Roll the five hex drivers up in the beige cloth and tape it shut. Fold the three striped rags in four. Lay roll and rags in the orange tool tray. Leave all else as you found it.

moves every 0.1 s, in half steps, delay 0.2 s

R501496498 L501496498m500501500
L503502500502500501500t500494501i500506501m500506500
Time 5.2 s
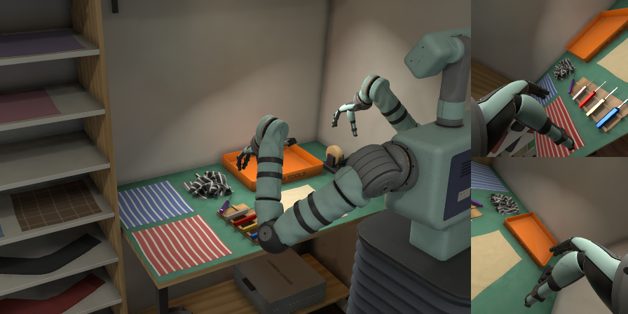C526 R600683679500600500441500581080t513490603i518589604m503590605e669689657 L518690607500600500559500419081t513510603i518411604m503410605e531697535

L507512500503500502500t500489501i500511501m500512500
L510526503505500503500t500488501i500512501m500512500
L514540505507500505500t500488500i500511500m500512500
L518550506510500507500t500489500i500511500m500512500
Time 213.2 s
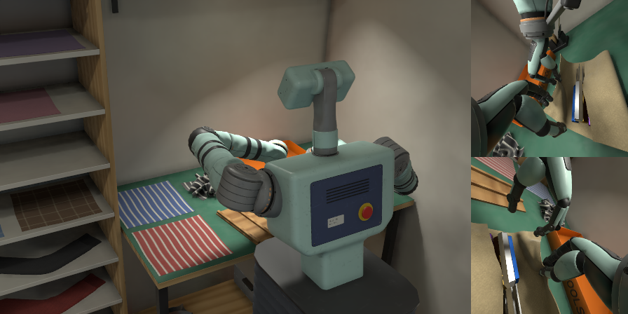C526 R562741686496600501407496538000t513533605i519541605m504537605e647713641 L548735667501600506468506405045t513490604i517432605m503432605e479666606

L500502476512524494500
L500504476512526494500
L502506477511526491500
L503510478511526491500
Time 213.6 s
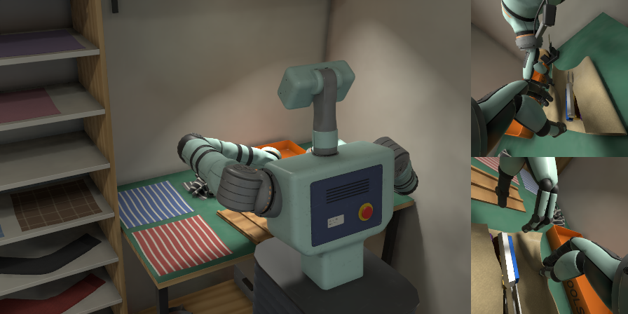C526 R562741686496600501407496538000t513533605i519541605m504537605e647713641 L548735662507599514451516414045t513490604i517432605m503432605e472671603

L503510478511524491500
L503510478511524491500
L503510478511526491500
L506512477510526490500
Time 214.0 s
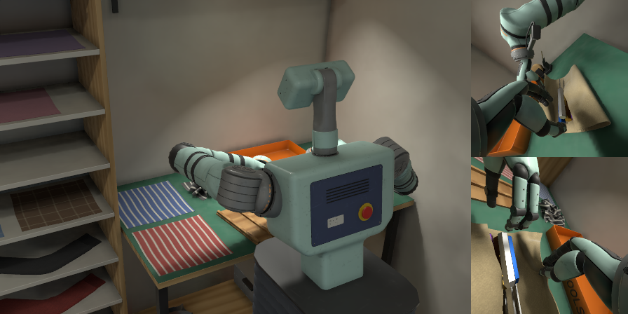C526 R562741686496600501407496538000t513533605i519541605m504537605e647713641 L549738658517596521437527427045t513490604i517432605m503432605e467676599

L505512479508526489500
L502512480508522489500
L502512484507520490500
L504512488506516492500
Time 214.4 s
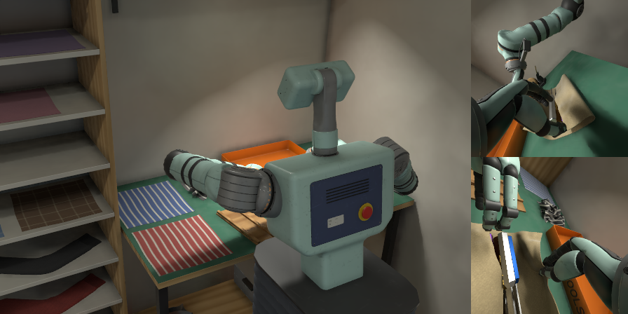C526 R562741686496600501407496538000t513533605i519541605m504537605e647713641 L551741654527593523428536441045t513490604i517432605m503432605e464679596

L503514492503508495500
L502516497
L501516498
L501512498500500500500
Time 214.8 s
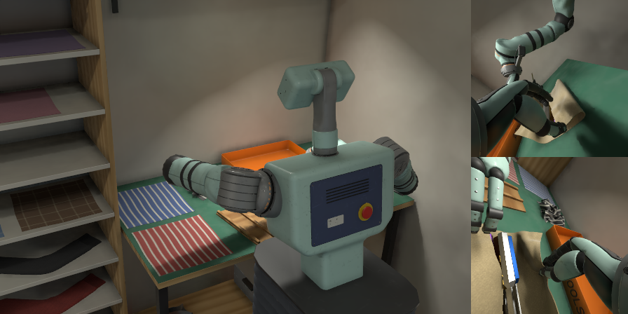C526 R562741686497600501407496538000t513533605i519541605m504537605e647713641 L552745653534591523425541449045t513490604i517432605m503432605e464683595

L501508498
hold
hold
L500498497
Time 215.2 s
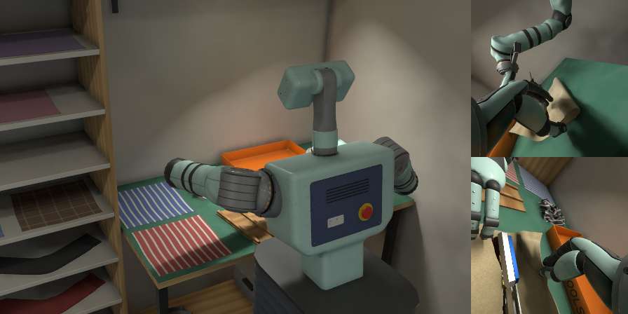C526 R562741686497600501407496538000t513533605i519541605m504537605e647713641 L552747653534591523424541449045t513490604i517432605m503432605e465685595

hold
hold
hold
L501498496
L503498495
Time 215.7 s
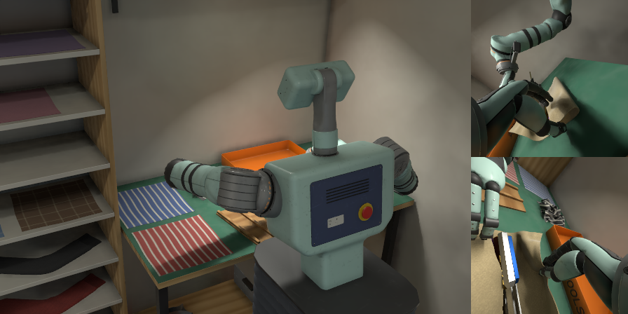C526 R562741686497600501407496538000t513533605i519541605m504537605e647713641 L552748653534591523425541449045t513490604i517432605m503432605e465686595

L506498492
L507500490
L506500495
L507498497
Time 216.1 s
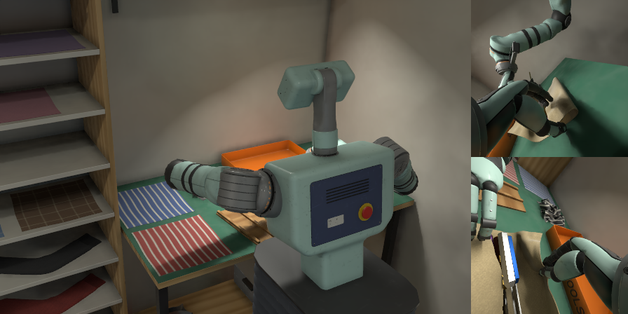C526 R562741686497600501407496538000t513533605i519541605m504537605e647713641 L553748652534591523425541449045t513490604i517432605m503432605e465687594

L507496500
L507496500
L504496501
L503494502
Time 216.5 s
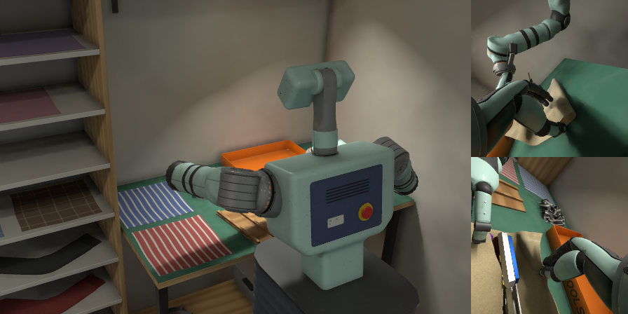C526 R562741686497600501407496538000t513533605i519541605m504537605e647713641 L555748652534591523424541449045t513490604i517432605m503432605e466687595

L503492502
L503490500
L503490500
L502490501
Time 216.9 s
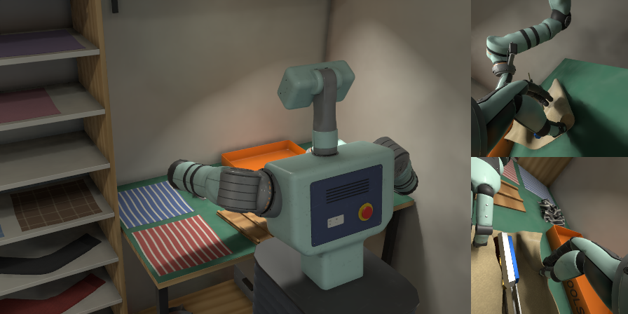C526 R562741686497600501407496538000t513533605i519541605m504537605e647713641 L556748653534591523424541449045t513490604i517432605m503432605e467687596

L502490501
L503488500
L503488500
L502490501
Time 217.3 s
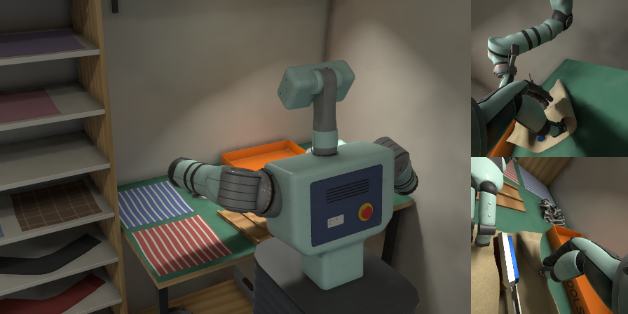C526 R562741686497600501407496538000t513533605i519541605m504537605e647713641 L556746654534591523425541449045t513490604i517432605m503432605e467685597

L503492502
L503492502
L504492501
L503492500
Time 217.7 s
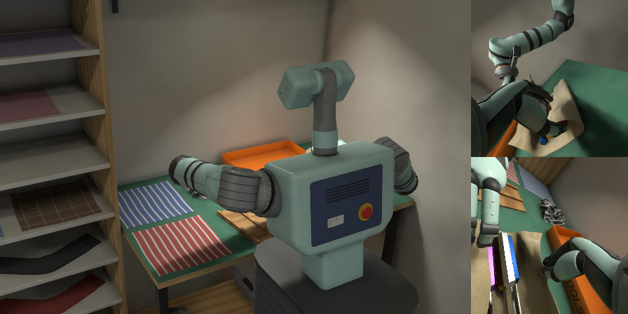C526 R562741686497600501407496538000t513533605i519541605m504537605e647713641 L557744655534591523424541449045t513490604i517432605m503432605e468684598

hold
hold
hold
hold
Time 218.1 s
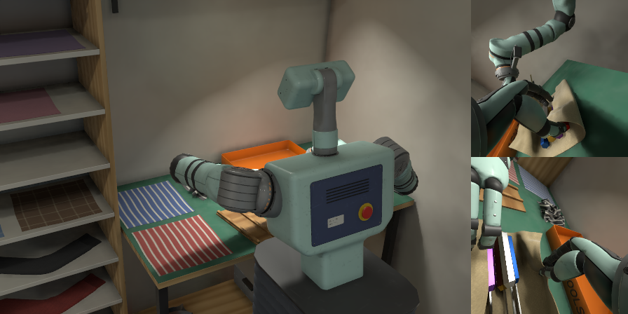C526 R562741686497600501407496538000t513533605i519541605m504537605e647713641 L558744655534591523425541449045t513490604i517432605m503432605e468683598

L498498496499500502500t500496500i500503500m500503500
Lt500494500i500505500m500505500
L497498498499502502500i500505500m500505500
L495500497t500495500i500505500m500505500
L496500495499500502500t500496500i500505500m500505500
L496500495t500496500i500505500m500505500
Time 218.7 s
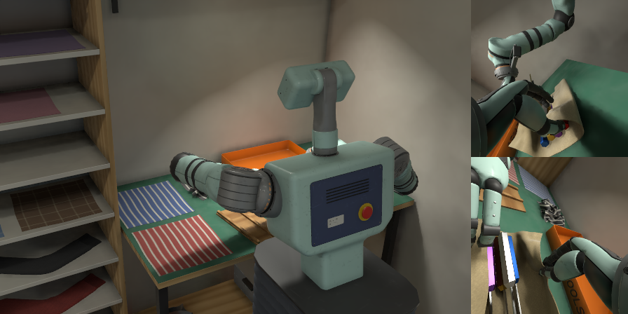C526 R562741686497600501407496538000t513533605i519541605m504537605e647713641 L557744655533592522424540449035t513485604i517437605m503437605e469681599

L496500495499500502500t500496500i500505500m500505500
L496500495498500503500t500496500i500505500m500505500
L496498495t500496500i500505500m500505500
L496498495499500502500t499496500i500505500m500505500
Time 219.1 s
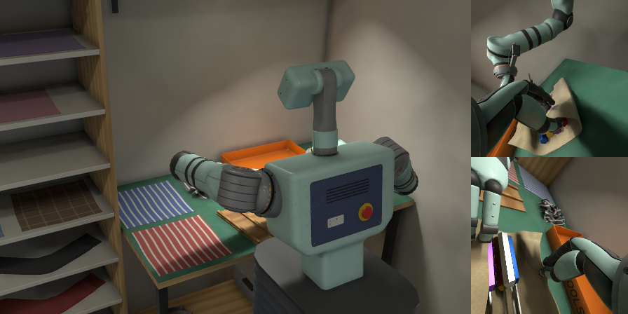C526 R562741686497600501407496538000t513533605i519541605m504537605e647713641 L556745654532592521423538449025t513480604i517443605m503443605e469680599

Lt499496500i500505500m500505500
L495500497499500502500t500496500i500505500m500505500
Lt500495500i500505500m500505500
L496498495499500502500t500495500i500505500m500505500
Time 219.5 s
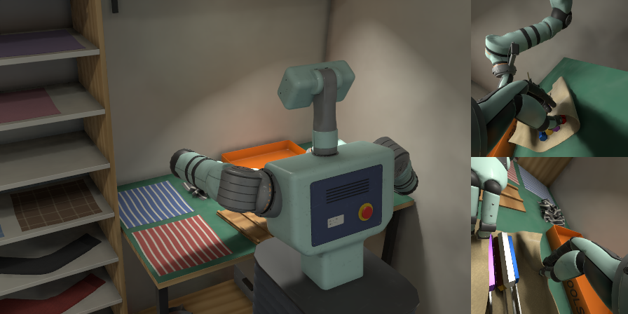C526 R562741686497600501407496538000t513533605i519541605m504537605e647713641 L556745654531593520423537448014t512476605i517449605m504449605e468679599

L496498495t500495500i500505500m500505500
L496500495500500503500t500495500i500506500m500505500
L496500495t500495500i500506499m500506500
L496498495499500502500t500495500i500506499m500506500
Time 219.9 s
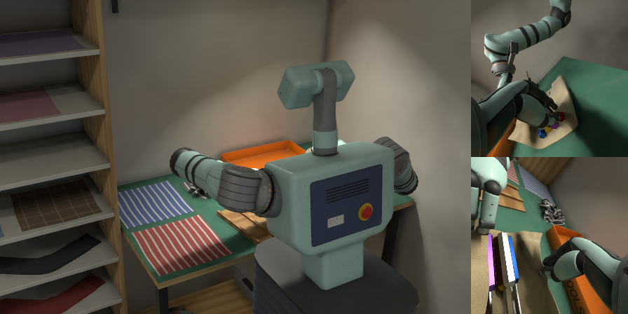C526 R562741686496600501407496538000t513533605i519541605m504537605e647713641 L555746653529594519422535448003t513470605i517455606m503455606e468679599

Lt500494500i500505499
Lt500493499
Lt500492497i500506498m500504498
Lt502482493i498513495m501507496
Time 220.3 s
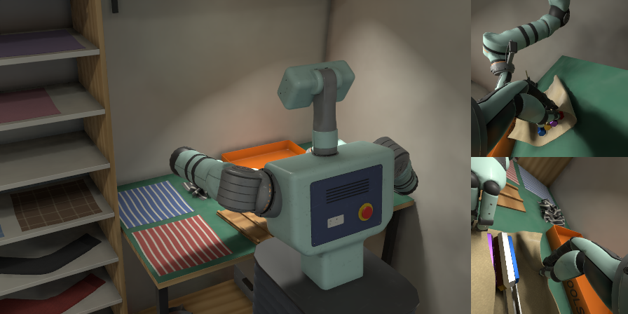C526 R562741686497600501407496538000t513533605i519541605m504537605e647713641 L554746653528594519422534448000t513468606i518458606m503460607e468678599

Lt503473487i497519491m501510494
L500498497t503470485i495519490m501511493
Lt503470485
Li496519490
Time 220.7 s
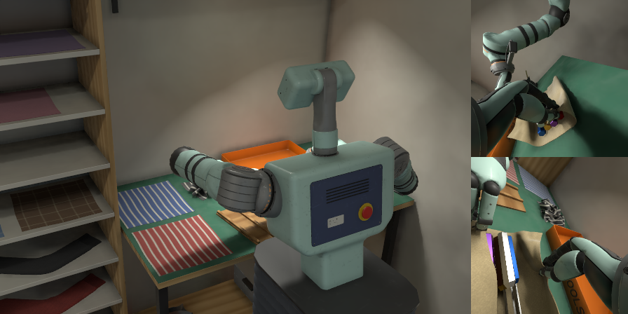C526 R562741686497600501407496538000t513533605i519541605m504537605e647713641 L554746653528594519422534448000t513467605i520459605m504461606e468678599

hold
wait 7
L500494497
L498492496502498497500
L496488495503496495500
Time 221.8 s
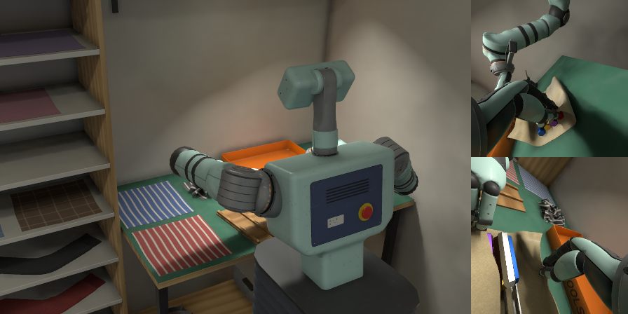C526 R562741686497600501407496538000t513533605i519541605m504537605e647713641 L554746653528594519422534448000t512466605i518459605m504461606e468678599

L496484495505494493500
L495482494506492492500
L495484494507492490500
L493484495510492490500
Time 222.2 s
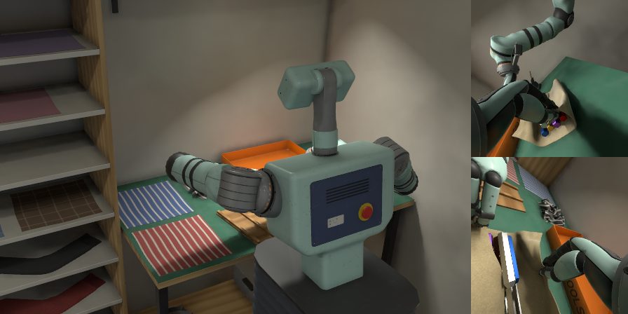C526 R562741686496600501407496538000t513533605i519541605m504537605e647713641 L553744653531592522425538446000t512466605i518459605m504461606e466681597

L494482498510492490500
L493484500510490490500
L493484500508490489500
L492488501509492491500
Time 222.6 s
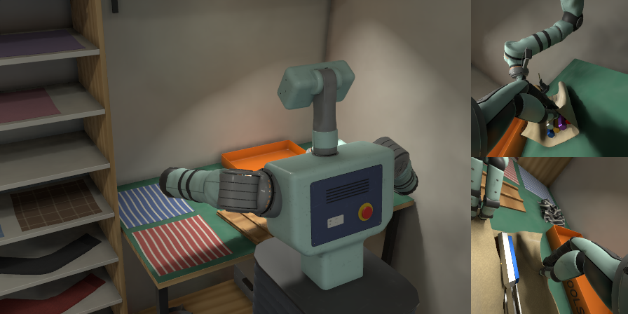C526 R562741686496600501407496538000t513533605i519541605m504537605e647713641 L552740653537588531433548444000t512466605i518459605m504461606e461693588

L492490504507492493500
L493494507505492493500
L491496509503494495500
L490496510504494498500
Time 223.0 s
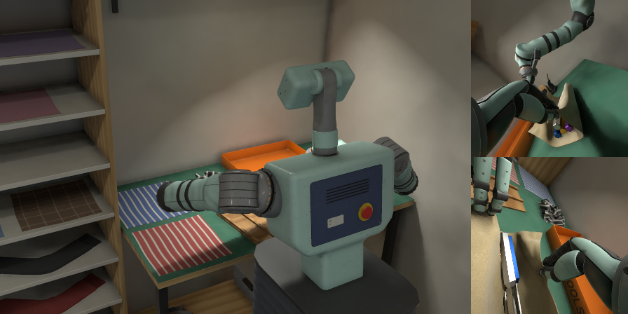C526 R562741686496600501407496538000t513533605i519541605m504537605e647713641 L551738654539584537439554442000t512466605i518459605m504461606e460700583

L493496510504496498500
L495498507504496498500
L495498504
hold
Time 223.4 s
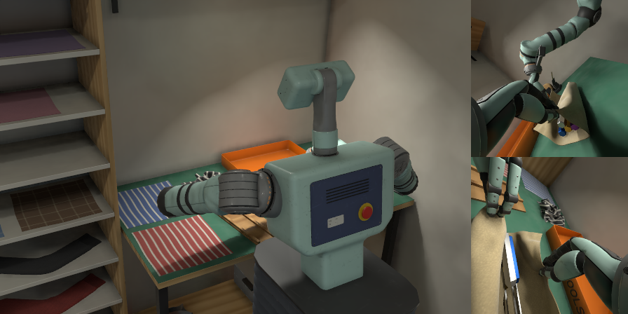C526 R562741686497600501407496538000t513533605i519541605m504537605e647713641 L549738657540582541442557441000t512466605i518459605m504461606e461703582

hold
hold
hold
hold
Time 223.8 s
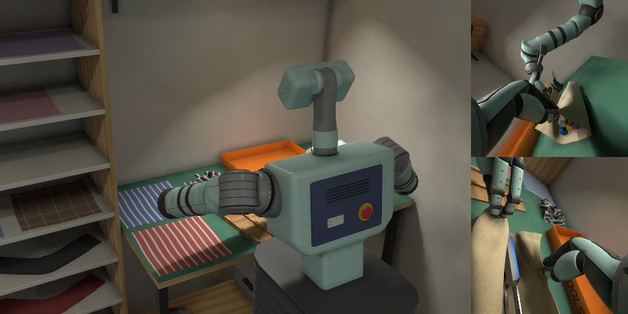C526 R562741686497600501407496538000t513533605i519541605m504537605e647713641 L549738657539582541443557441000t512466605i518459605m504461606e461703582

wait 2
L500496497503500502500
L501494496507500507500
L502494494512498511500e502504501
L502494494517498514500
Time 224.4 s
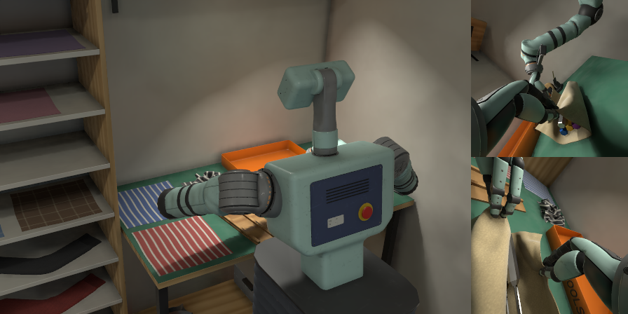C526 R562741686497600501407496538000t513533605i519541605m504537605e647713641 L549738657538582543442557442000t512466605i518459605m504461606e461703582

L502494494520500517500
L502492494522500518500
L503492492524498517500
L503494492524498517500
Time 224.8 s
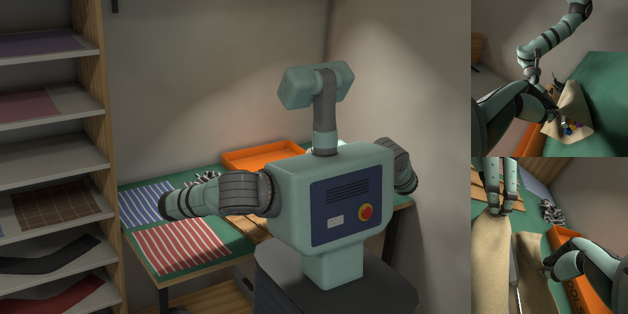C526 R562741686496600501407496538000t513533605i519541605m504537605e647713641 L549737657529580553435557449000t512466605i518459605m504461606e461706580

L503494492524498515500
L502494494524500515500
L502496494525500513500
L502496494524498512500
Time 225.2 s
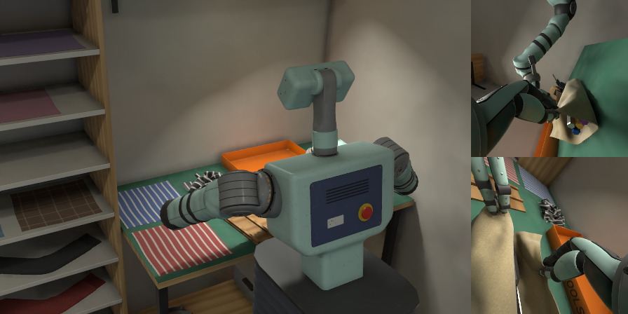C526 R562741686496600501407496538000t513533605i519541605m504537605e647713641 L549736656519573566430557458000t512466605i518459605m504461606e463711577

L502496494519498508500
L501496496512500504500
L500496497506500502500
L500496497
